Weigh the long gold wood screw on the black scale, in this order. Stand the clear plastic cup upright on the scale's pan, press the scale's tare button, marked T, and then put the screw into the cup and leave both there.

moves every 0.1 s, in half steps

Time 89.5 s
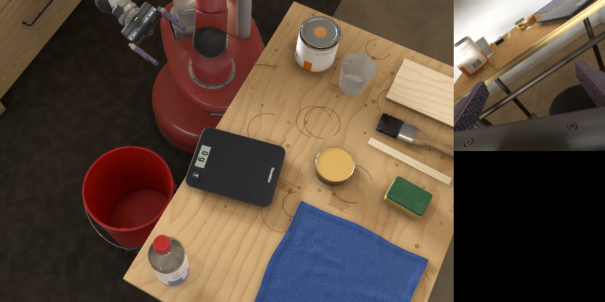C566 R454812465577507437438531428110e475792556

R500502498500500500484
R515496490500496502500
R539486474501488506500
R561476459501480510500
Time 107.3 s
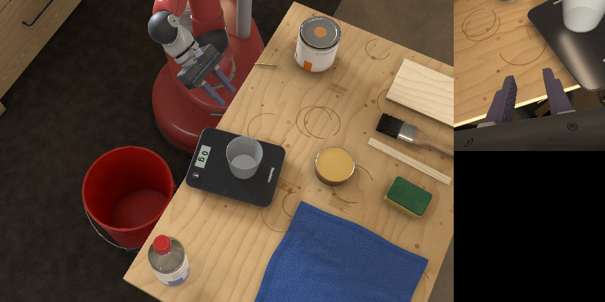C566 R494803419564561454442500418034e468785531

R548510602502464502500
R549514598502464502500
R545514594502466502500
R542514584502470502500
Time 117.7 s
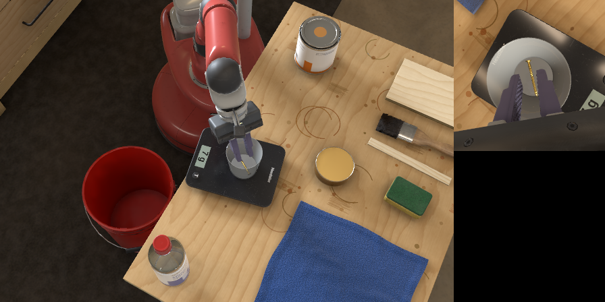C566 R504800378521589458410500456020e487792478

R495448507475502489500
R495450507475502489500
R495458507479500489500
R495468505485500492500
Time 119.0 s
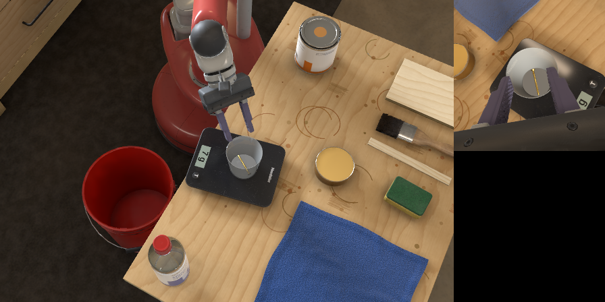C566 R501783385530572438410500456051e481786497

R471480561481500490540
R473484555483500492540
R477490544487500494530
R482492536489500495500
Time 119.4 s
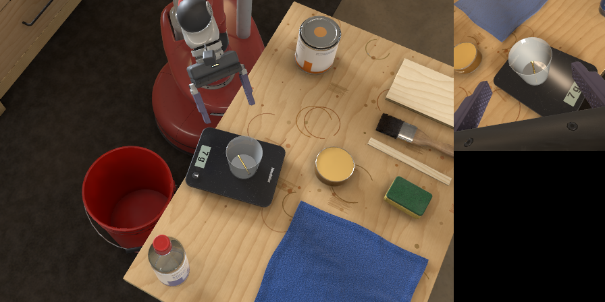C566 R496779395534562430410499456101e476783515

R487494527493500495500
R489496521494500497500
hold
hold
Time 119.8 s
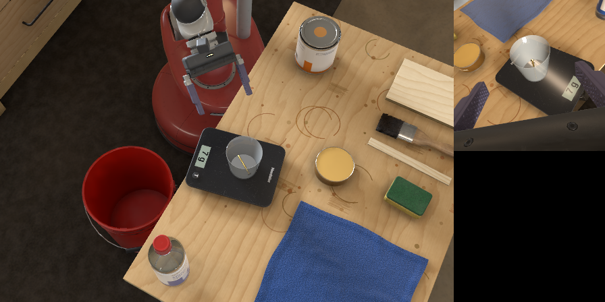C566 R493777400536557426410500456110e474783522

hold
hold
hold
R498502502
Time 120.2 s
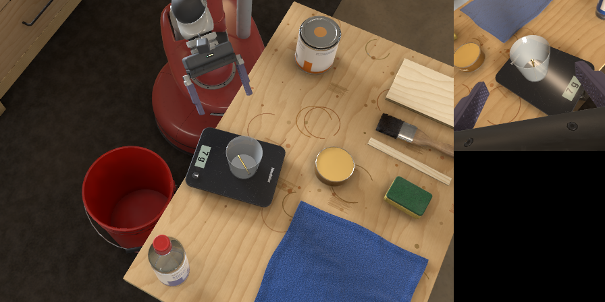C566 R493777400536557426410500456110e474783522

hold
hold
hold
hold
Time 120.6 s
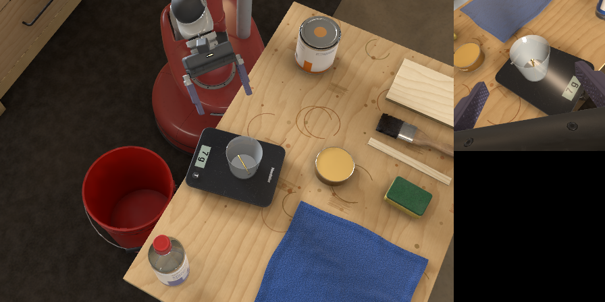C566 R493777400536558426410500456110e474783522

done
